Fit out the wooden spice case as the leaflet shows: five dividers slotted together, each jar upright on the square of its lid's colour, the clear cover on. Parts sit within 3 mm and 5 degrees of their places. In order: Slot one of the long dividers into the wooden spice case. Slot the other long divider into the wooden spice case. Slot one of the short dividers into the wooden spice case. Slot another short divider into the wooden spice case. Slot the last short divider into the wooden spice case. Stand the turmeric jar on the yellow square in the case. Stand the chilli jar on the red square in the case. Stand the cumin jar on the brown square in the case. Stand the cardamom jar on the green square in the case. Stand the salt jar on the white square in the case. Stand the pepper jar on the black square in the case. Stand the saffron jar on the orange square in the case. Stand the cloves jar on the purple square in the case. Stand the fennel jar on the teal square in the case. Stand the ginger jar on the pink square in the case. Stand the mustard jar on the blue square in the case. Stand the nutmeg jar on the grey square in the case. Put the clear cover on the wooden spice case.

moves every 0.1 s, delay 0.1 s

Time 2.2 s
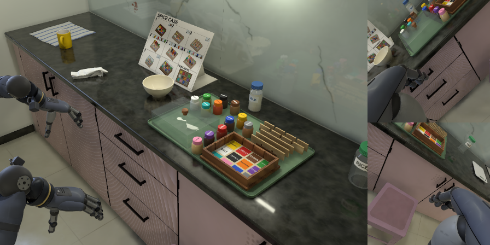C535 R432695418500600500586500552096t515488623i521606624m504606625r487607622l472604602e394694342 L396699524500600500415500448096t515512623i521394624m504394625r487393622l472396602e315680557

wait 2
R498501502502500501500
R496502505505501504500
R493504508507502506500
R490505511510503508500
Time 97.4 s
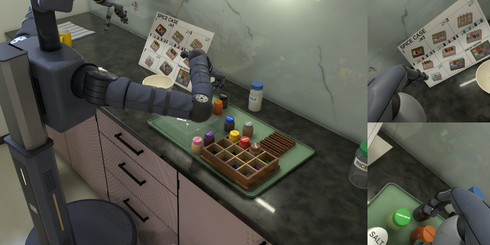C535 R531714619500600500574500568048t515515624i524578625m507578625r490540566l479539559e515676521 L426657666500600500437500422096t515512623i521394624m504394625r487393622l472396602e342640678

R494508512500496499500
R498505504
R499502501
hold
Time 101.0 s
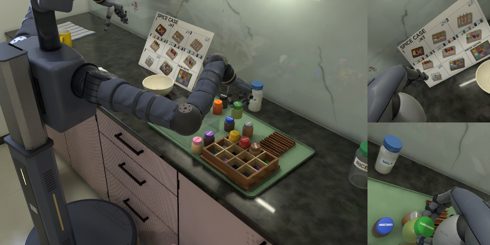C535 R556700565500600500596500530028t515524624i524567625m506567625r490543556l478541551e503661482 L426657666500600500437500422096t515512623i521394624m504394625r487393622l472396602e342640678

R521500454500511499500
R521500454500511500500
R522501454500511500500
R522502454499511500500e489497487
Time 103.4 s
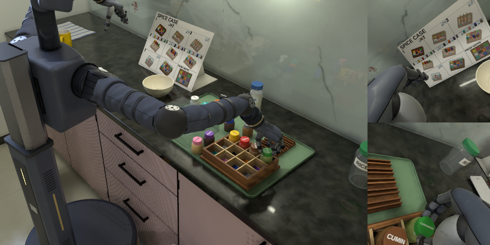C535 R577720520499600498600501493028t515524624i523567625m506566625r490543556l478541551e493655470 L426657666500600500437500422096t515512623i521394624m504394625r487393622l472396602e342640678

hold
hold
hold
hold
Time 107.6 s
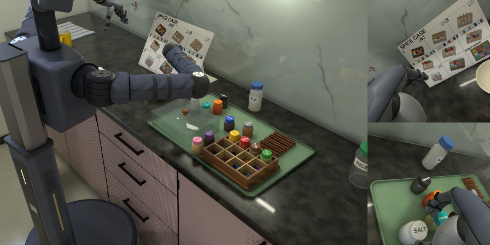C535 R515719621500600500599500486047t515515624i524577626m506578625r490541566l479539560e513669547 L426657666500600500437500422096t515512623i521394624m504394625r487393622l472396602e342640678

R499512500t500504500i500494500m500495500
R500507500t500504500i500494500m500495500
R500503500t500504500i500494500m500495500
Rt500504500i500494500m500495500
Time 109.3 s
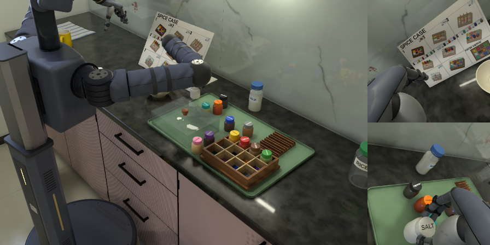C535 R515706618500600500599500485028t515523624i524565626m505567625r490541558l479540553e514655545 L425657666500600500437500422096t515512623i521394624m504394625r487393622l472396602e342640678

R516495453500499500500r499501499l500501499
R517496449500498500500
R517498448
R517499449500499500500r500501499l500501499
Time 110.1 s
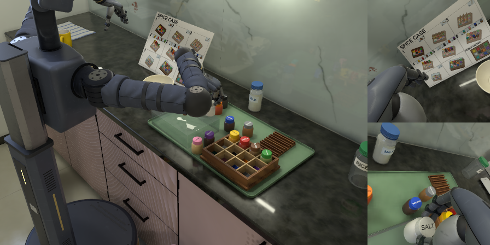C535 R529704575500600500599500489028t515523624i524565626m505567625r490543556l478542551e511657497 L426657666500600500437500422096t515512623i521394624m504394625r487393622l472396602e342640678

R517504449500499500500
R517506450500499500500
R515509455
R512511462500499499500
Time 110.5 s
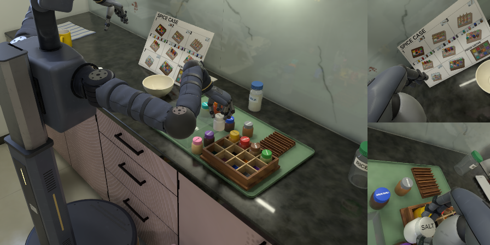C535 R537706553500600500600500491028t515523624i524565626m505567625r490543556l478542551e498660475 L426657666500600500437500422096t515512623i521394624m504394625r487393622l472396602e342640678

R508512476
R504511490
R501507497
hold
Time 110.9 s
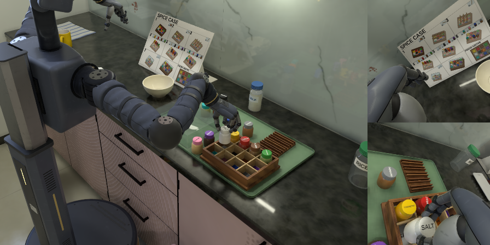C535 R541711541500600500600500492028t515523624i524565626m505567625r490543556l478542551e489661466 L426657665500600500437500422096t515512623i521394624m504394625r487393622l472396602e342640678

hold
hold
R501503501500500501500
R502507501501500502500
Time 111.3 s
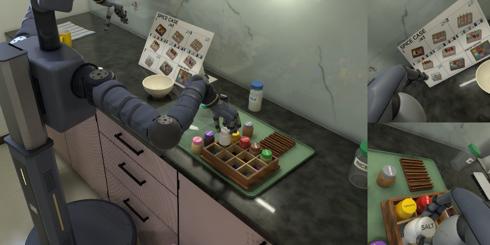C535 R541712541500600500600500492028t515523624i524565626m505567625r490543556l478542551e489661466 L426657666500600500437500422096t515512623i521394624m504394625r487393622l472396602e342640678

R501512500
R500515499
R500516500
R500515500e500502501
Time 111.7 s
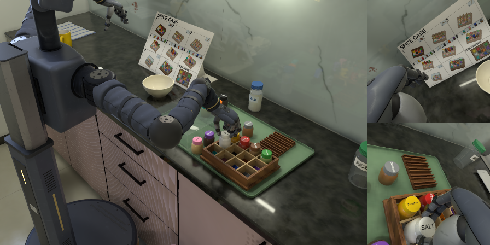C535 R541717541499600501600501492028t515523624i524565626m505567625r490543556l478542551e489661466 L426657666500600500437500422096t515512623i521394624m504394625r487393622l472396602e342640678

R499511500e499503500
R500506500
R500502500
hold
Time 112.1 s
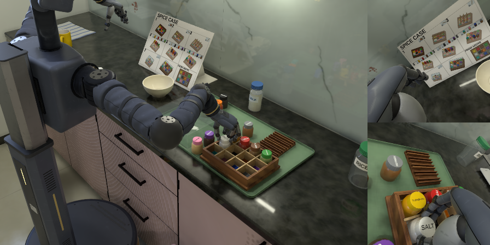C535 R542722541499600501600501492028t515523624i524565626m505567625r490543556l478542551e490661467 L426657666500600500437500422096t515512623i521394624m504394625r487393622l472396602e342640678

hold
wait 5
R500501499t501509498i499495499m500496499
R500501499500499501500t500501500i500499500m500499500
Rt500499500i500502500m500502500
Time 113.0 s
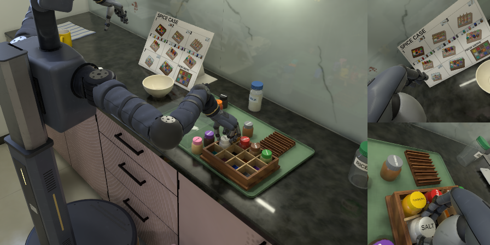C535 R542722541499600501600501492028t515523624i524565626m505567625r490543556l478542551e490661467 L426657666500600500437500422096t515512623i521394624m504394625r487393622l472396602e342640678

R500499500500501500500t500498500i500503500m500503500
R500493500t500497500i500504500m500504500
R500485501t500493500i500510500m500508500r500499502l500499501
R500481505500499500500t500493500i500510500m500508500r500497503l501497503
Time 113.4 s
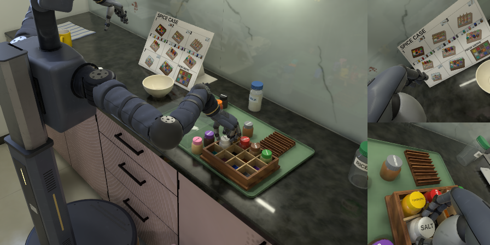C535 R542721541498600501600502492034t515520625i524569626m505570625r490543556l478542551e490661467 L426657666500600500437500422096t515512623i521394624m504394625r487393622l472396602e342640678

R500481512500497500500t500496500r500498506l500499504
R501486526500495500500t500499500m501503500r500499504l500499503
R503491540500494500500r500500503l501499505
R504495549500493500500r500500502
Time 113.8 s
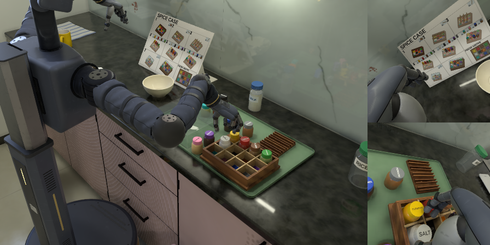C535 R542713547499600501600502496049t515514625i524579626m506578625r490540561l478540554e493661470 L425657665500600500437500422096t515512623i521394624m504394625r487393622l472396602e342640678

R504497553500492500500r500500502l501500504
R503498553500492499500r500500502l500500502
R503499553500492499500r500500502
R503499553500492499500r500500502e520494544 Le500500500
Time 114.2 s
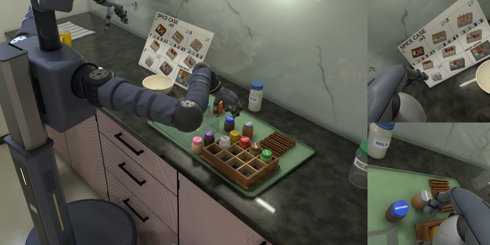C535 R543712570499600501600501508050t515514625i524579626m506579625r490540564l479539559e506660487 L426657666500600500437500422096t515512623i521394624m504394625r487393622l472396602e342640678

R503500553500492499500
R504501553500492500500
R503503553500492500500
R503504553501491499500
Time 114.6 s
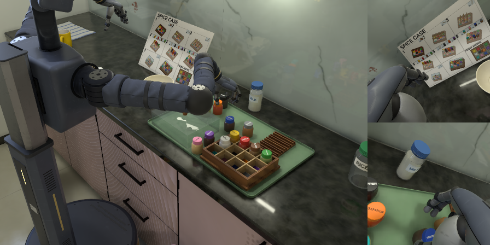C535 R545712594499600500598501520050t515514625i524579626m506579625r490540566l479539560e514658508 L426657666500600500437500422096t515512623i521394624m504394625r487393622l472396602e342640678

R503506551501492499500e505500545
R503507547501493499500e502501541
R503509540501493499500e500502535
R502510527500495499500
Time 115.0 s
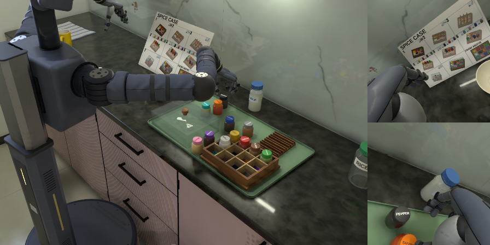C535 R547714616499600500595501532050t515514625i524579626m506579625r490540566l479539560e516658528 L426657666500600500437500422096t515512623i521394624m504394625r487393622l472396602e342639678

R501509515500497499500
R501506505
R501501500501500500500
hold
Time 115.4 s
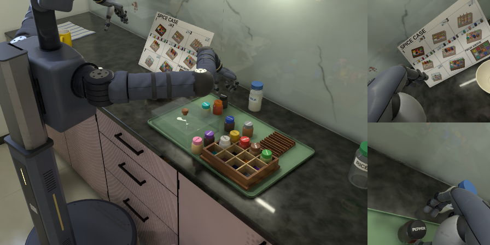C535 R547718625500600499593500537050t515514625i524579626m506579625r490540566l479539560e516659535 L426657666500600500437500422096t515512623i521394624m504394625r487393622l472396602e342640678

hold
R499508500t500504500i500495500m500496500
R498515500t500505500i500494500m500495500
R498516500t500505500i500494500m500495500
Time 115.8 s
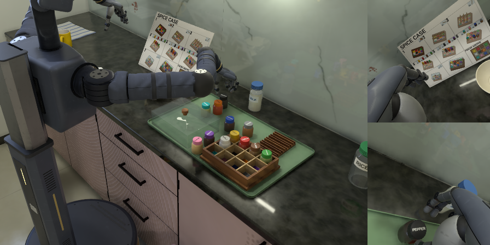C535 R547719625500600500593500537048t515515625i524578626m506578625r490540566l479539560e516660535 L426657666500600500437500422096t515512623i521394624m504394625r487393622l472396602e342640678

R499513500t500505500i500494500m500495500
R500508500t500505500i500494500m500495500
R500503500t500505500i500493500m500495500
Rt500505500i500493500m500495500
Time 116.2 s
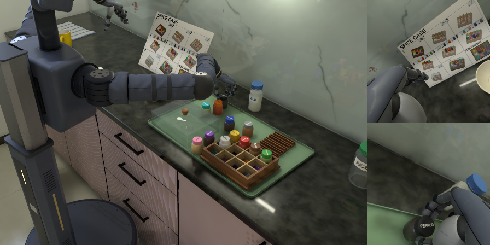C535 R547725625500600500593500537034t515522625i524569626m506571625r490540566l479539560e516663536 L426657666500600500437500422096t515512623i521394624m504394625r487393622l472396602e342640678

Rt500500499i500499500m500495500
Rt500503499i499496499m500499500
Rt501511498i499493498m500498499r500500499l500500499
Rt502517497i499491498m500495498r500500497l501500497
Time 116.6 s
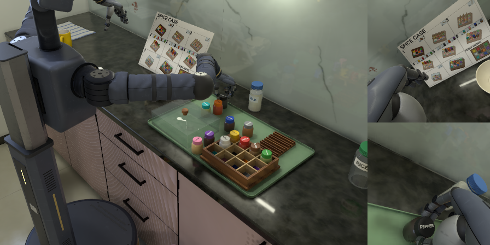C535 R547725625500600500593500537031t515521624i524567626m506567626r490540566l479539560e516663536 L426657666500600500437500422096t515512623i521394624m504394625r487393622l472396602e342640678

R500499500t502518496i499491497m500494497
R500491500t502518496i499490497r500500497l501501497
R500481500m499494498r500500497l501501497
R500469500
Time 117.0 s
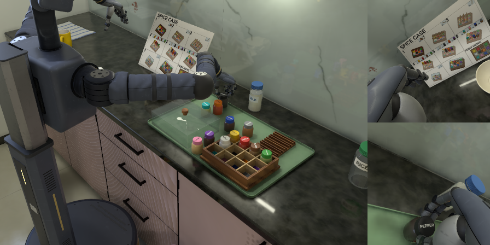C535 R547722625500600500593500537028t515523624i525566626m507567625r490540562l479539556e516662535 L426657666500600500437500422096t515512623i521394624m504394625r487393622l472396602e342640678

R500461499i498489497m500493498r500500497l500500498e500483498
R500463495500501500500t502519495l500500498e500483495
R500472489500502500500r500501497l500500498
R501480474500504500500l500501498
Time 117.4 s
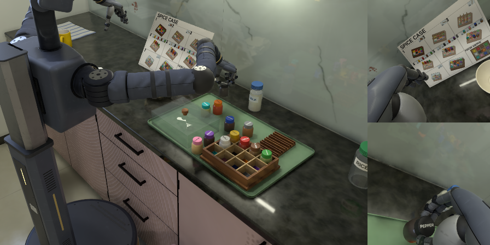C535 R547707623500600500593500536028t515524624i525566626m507567625r490540559l479540553e516656534 L425657666500600500437500422096t515512623i521394624m504394625r487393622l472396602e342640678

R502485460500505500500
R502490450500507500500
R502493447500507500500r499501499l500501499
R502495447499507501500
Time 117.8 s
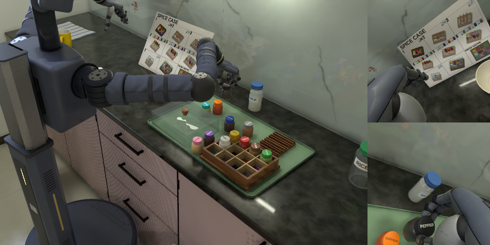C535 R547701605501600500596499527028t515524624i525566626m507567625r490541557l479541552e516655519 L426657666500600500437500422096t515512623i521394624m504394625r487393622l472396602e342640678

R501496447499507501500
R501497447500507500500r500502499
R502498446500508500500
R502498446499508500500
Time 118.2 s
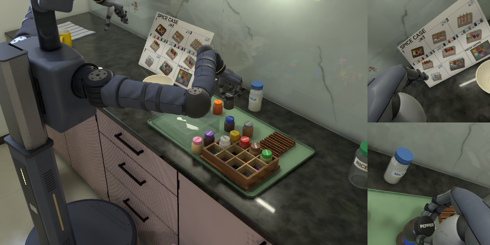C535 R548700581501600501599499516028t515524624i525566626m507567625r490542556l478542551e511657499 L426657666500600500437500422096t515512623i521394624m504394625r487393622l472396602e342640678

R502499447499507501500
R502500447500507501500
R501501447500507500500
R501502447499507500500
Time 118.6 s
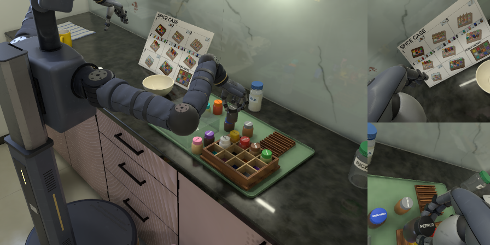C535 R549700557500600501600500505028t515524624i525566626m507567625r490543556l478542551e502659480 L426657666500600500437500422096t515512623i521394624m504394625r487393622l472396602e342640678

R502503448499507500500e471510468 Le501500500
R501505454500506500500
R501508462500505500500
R501515476499504500500
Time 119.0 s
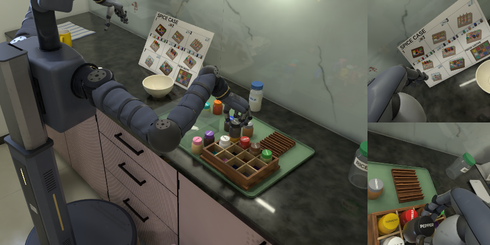C535 R549702535500600501600500495028t515524624i525566626m507567625r490543556l478542551e489663466 L426657666500600500437500422096t515512623i521394624m504394625r487393622l472396602e342640678

R500520490
R500521497
R500517499
R500510500
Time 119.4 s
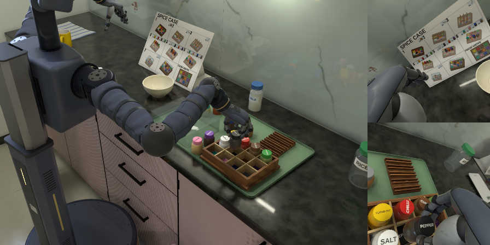C535 R550710531500600500600500493028t515524624i525566626m507567625r490543556l478542551e484664462 L426657666500600500437500422096t515512623i521394624m504394625r487393622l472396602e342640678

Rt503519495i497488497
hold
hold
hold
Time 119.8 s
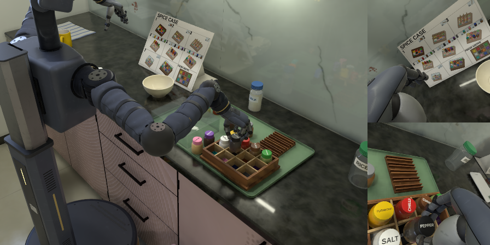C535 R550712531500600500600500493028t515524624i524567626m507567625r490543556l478542551e484663462 L426657666500600500437500422096t515512623i521394624m504394625r487393622l472396602e342640678

hold
hold
R500499500
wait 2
R500502500501500500500
R500506500
R499512500501500500500
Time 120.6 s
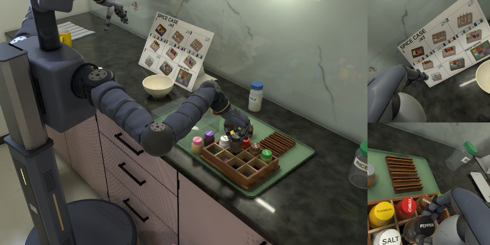C535 R550713531500600501600500493028t515524624i524567626m507567625r490543556l478542551e484664462 L426657666500600500437500422096t515512623i521394624m504394625r487393622l472396602e342640678

R499516500
R500517499
R500515500
R500510500
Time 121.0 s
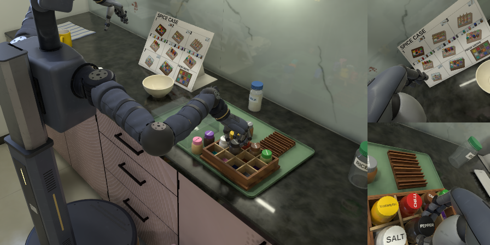C535 R550720531500600501600500493028t515524624i524567626m507567625r490543556l478542551e484663462 L426657666500600500437500422096t515512623i521394624m504394625r487393622l472396602e342640678

R500506500e499503499
hold
R500500500
hold
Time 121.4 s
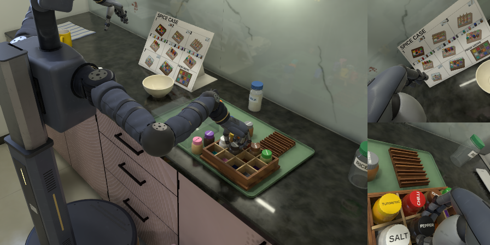C535 R550722531500600501600500493028t515524624i524567626m507567625r490543556l478542551e484664462 L426657666500600500437500422096t515512623i521394624m504394625r487393622l472396602e342640678

hold
Rt501514497i499491498m500495498
R499500500500499500500t500505499i500497499m500498499
Rt500499500i500501500m500501500
R500498500500501500500t500498500i499502500m500502500
R500492500t500497500i499503500m500503500
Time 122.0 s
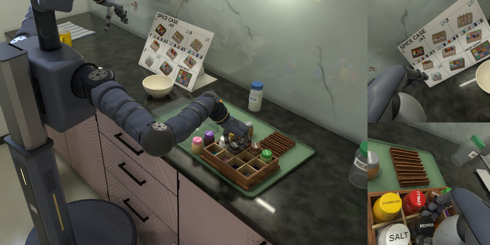C535 R550722531500600501600500494030t515522625i524568626m507568625r490543556l478542551e484664462 L426657666500600500437500422096t515512623i521394624m504394625r487393622l472396602e342640678

R500485501t500496500i500504500m500504500
R499481504t500492500i500511499m500509500r500498504l500499504
R498481511t500494500i500509499r500499504l500499503
R497486525t500497500r500498507l501498505
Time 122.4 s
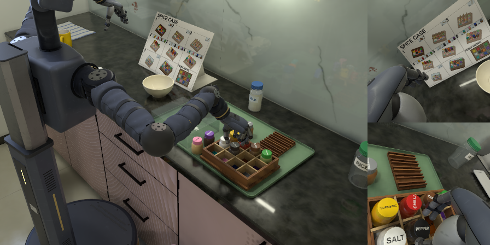C535 R550716532500600501600500492041t515517625i524574626m507573625r490542557l478541552e484664462 L426657666500600500437500422096t515512623i521394624m504394625r487393622l472396602e342640678

R496491538i500501500r500499504l500500503
R495495547r500500503l500500503
R494497551r500500502l500500502
R493498552r500500502
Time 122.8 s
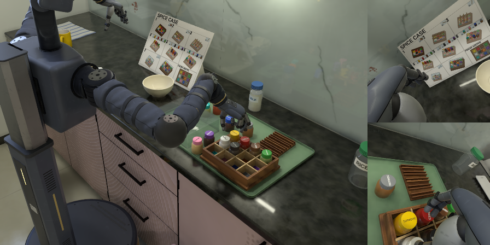C535 R548712547500600501600500492050t515514625i523579625m507578625r490541563l478540557e495661472 L426657666500600500437500422096t515512623i521394624m504394625r487393622l472396602e342640678

R493499552500499501500r500500502l501500501
R494500552r500500502l501500501
R494501553e523492550
R493502553l500499501e520492552
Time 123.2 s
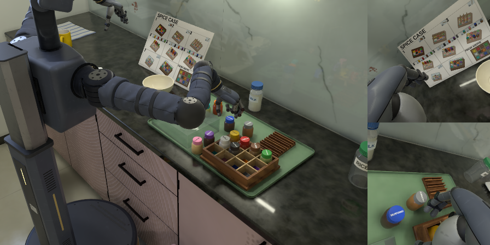C535 R545711570499600501600501493050t515514625i523579625m507578625r490541565l479540558e508659491 L426657666500600500437500422096t515512623i521394624m504394625r487393622l472396602e342640678

R493502552499500499500e516494553
R493504551499499500500e512497553
R494505551e507498550
R495508546
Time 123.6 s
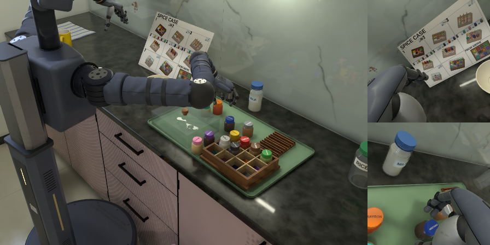C535 R542712594500600500600500494050t515514625i523579625m507578625r490541566l478539559e515656514 L426657666500600500437500422096t515512623i521394624m504394625r487393622l472396602e342639678

R495508539
R496508526
R498509513
R500506505
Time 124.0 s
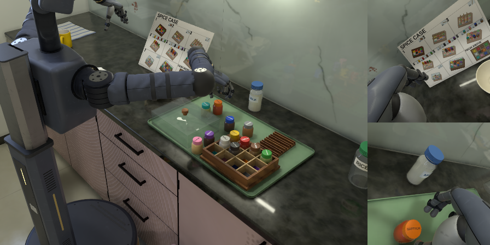C535 R540716611500600500600500494050t515514625i523579625m507578625r490541566l478539559e516657532 L426657666500600500437500422096t515512623i521394624m504394625r487393622l472396602e342641678

hold
R500500500
hold
R499500500t500505500i500496500m500496500
R499507500i500495500m500495500
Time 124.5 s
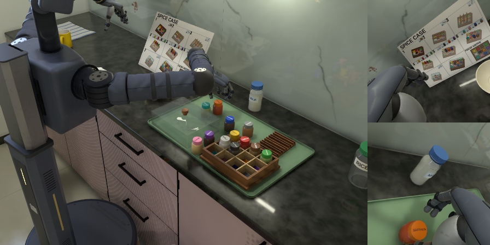C535 R540718612500600500600500494049t515514625i523579625m507578625r490541566l478539559e516657533 L426657666500600500437500422096t515512623i521394624m504394625r487393622l472396602e342641678

R499514500t500505500i500495500m500495500
R499515500t500505500i500495500m500495500
R499513500t500505500i500495500m500495500
R500507500t500505500i500495500m500495500
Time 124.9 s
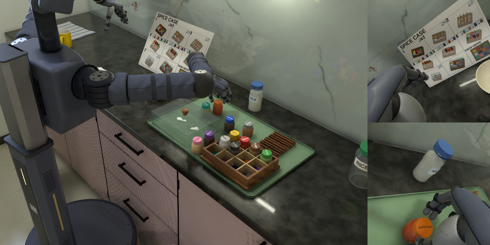C535 R540723612500600500600500494036t515521625i523572625m507571625r490541566l478539559e516660534 L426657666500600500437500422096t515512623i521394624m504394625r487393622l472396602e342641678

R500503499t500505500i500495500m500495500
Rt500500499i500495500m499500500
Rt500502500i500499500m500499500
R500501500t500509498i500497499m500496499r500500499
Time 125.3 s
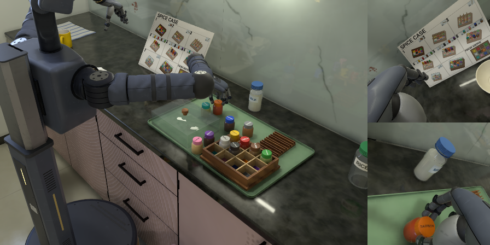C535 R540724612500600500600500494031t515522625i524567626m506569626r490541566l478539559e516660534 L425657666500600500437500422096t515512623i521394624m504394625r487393622l472396602e342641678

Rt501516497i499495499m500493498r500500497l501500497
Ri499495499
R500499500i499494499r500500497
R500494500i499493498m500493498r500500497l501501497
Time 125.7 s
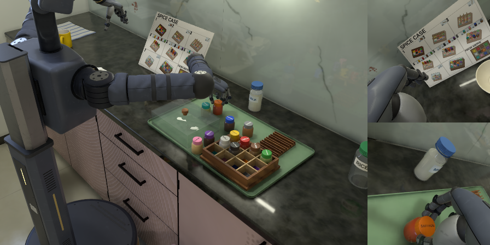C535 R540725612500600500600500494029t515524625i523568626m506568626r490541563l479539557e516660534 L425657666500600500437500422096t515512623i521394624m504394625r487393622l472396602e342641678

R501486498
R502475490m500492497r500500497l500500498
R504468480t501515496r500500497l500500498
R506469468t501516496i499493498l500500498e499486467
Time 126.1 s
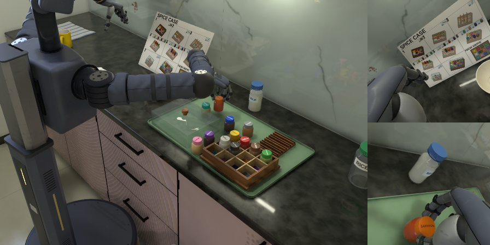C535 R540717609500600500600500494029t515524625i523567625m507568625r490540560l479540554e516658531 L426657666500600500437500422096t515512623i521394624m504394625r487393622l472396602e342641678

R508474459t501518495i499492498m499491497r500501497l500501498
R510479454
R510483452l500501499
R510487451499501500500i499491498r499501499l500501499
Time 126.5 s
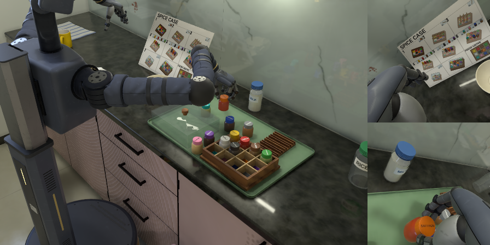C535 R544706591500600500600500494028t515525624i523567625m506568625r490541557l479540552e515655513 L426657666500600500437500422096t515512623i521394624m504394625r487393622l472396602e342641678

R510490450
R510491450
R510493449
R511495449
